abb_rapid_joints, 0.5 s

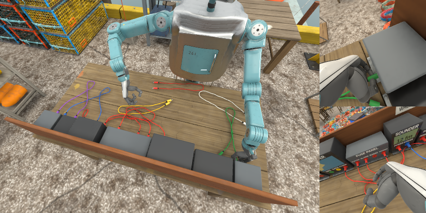R joints 26 75 -27 115 84 -53 83, 452 -282 983, 0 82 -57, 74 -38 -56, 15, tips 18 26 107, 17 68 108, 7 43 74. L joints 47 15 -12 64 14 -88 108, 627 297 856, 36 -51 -78, 5 -83 56, 0, tips 15 -36 105, 18 -58 108, 6 -45 62. Torso joints 329. Base. Camera 863 -29 1672, -49 -16 -86, -26 96 -3
T_ROB_R: MoveAbsJ [25.9,74.7,-27.0,114.6,84.5,-53.3,82.7], vmax, fine, tool0;
T_ROB_R: g_MoveTo 14.6;
T_ROB_R: Set_thumb [17.5,25.9,106.7];
T_ROB_R: Set_index [17.1,67.8,107.8];
T_ROB_R: Set_middle [6.6,43.3,74.5];
T_ROB_L: MoveAbsJ [47.4,15.4,-12.1,64.1,13.9,-88.4,107.7], vmax, fine, tool0;
T_ROB_L: g_MoveTo 0.3;
T_ROB_L: Set_thumb [14.7,-36.1,104.6];
T_ROB_L: Set_index [18.4,-57.7,107.6];
T_ROB_L: Set_middle [6.4,-45.2,62.3];
Set_torso [328.7];
Set_base [0.0,0.0,0.0];

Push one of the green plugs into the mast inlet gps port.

T_ROB_R: g_MoveTo 15.1;
T_ROB_R: Set_thumb [17.6,25.8,106.7];
T_ROB_R: Set_index [16.6,68.6,107.8];
T_ROB_R: Set_middle [6.6,43.4,73.7];
T_ROB_L: MoveAbsJ [46.3,15.9,-11.8,66.3,14.2,-88.7,107.6], vmax, fine, tool0;
T_ROB_L: g_MoveTo 1.2;
T_ROB_L: Set_thumb [14.8,-35.1,104.8];
T_ROB_L: Set_index [17.8,-58.6,107.9];
T_ROB_L: Set_middle [6.5,-45.2,62.4];
Set_base [0.4,0.0,-0.1];
